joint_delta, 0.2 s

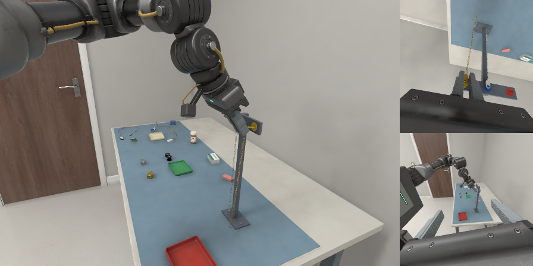R joints 72 38 -33 114 -60 28 -106, 465 -75 556, -8 97 -22, 96 13 23, 110. L joints 123 68 -115 127 -73 -20 156, 516 440 348, 57 11 -81, -18 98 0, 12. Torso joints 831. Camera 303 -10 519, 23 91 -36, 97 -23 2

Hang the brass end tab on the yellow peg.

R500500500500500500500500 L495498500490506499492497
